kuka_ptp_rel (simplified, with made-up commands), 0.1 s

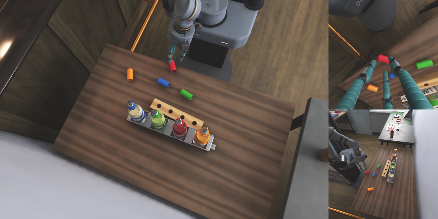R joints 69 -104 -6 146 -29 49 30, 297 -88 85, 11 -16 -98, -7 98 -17, 46. Torso joints 622. Camera 784 140 984, -25 -19 -95, -38 92 -8

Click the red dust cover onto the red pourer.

PTP_REL {A1 0.39, A2 1.67, A3 0.13, A4 -0.25, A5 1.56, A6 -0.48, A7 -2.96}
